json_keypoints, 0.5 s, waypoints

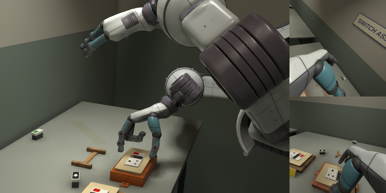R 505 280 926, -9 40 -91, 97 25 2, 58, tips 21 4 153, 22 111 154, 9 54 92. L 614 317 1264, 72 -43 -55, -34 -90 26, 119, tips 21 14 152, 30 -130 154, 6 -130 154. Base. Camera -47 1185 1420, 49 -82 -28, -85 -53 7
{"right": {"points": [515.6, 231.9, 1035.3, 467.5, 270.2, 925.2, 542.6, 289.6, 926.5], "thumb": [21.5, 4.4, 153.0], "index": [21.7, 110.7, 154.4], "middle": [8.6, 54.2, 91.9]}, "left": {"points": [528.0, 369.0, 1329.4, 590.5, 254.6, 1282.1, 637.9, 380.1, 1245.6], "thumb": [21.4, 13.5, 151.9], "index": [29.9, -129.6, 153.6], "middle": [5.8, -130.1, 154.5]}, "base": [0.0, 0.0, 0.000]}

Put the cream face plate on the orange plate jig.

{"right": {"points": [503.6, 171.4, 1104.1, 457.4, 210.0, 993.5, 531.4, 228.0, 995.1], "thumb": [21.5, 5.3, 153.1], "index": [21.8, 111.4, 154.4], "middle": [8.6, 54.2, 93.3]}, "left": {"points": [527.7, 368.2, 1329.6, 590.1, 253.8, 1282.2, 637.5, 379.3, 1245.8]}, "base": [-0.1, -0.3, 0.000]}
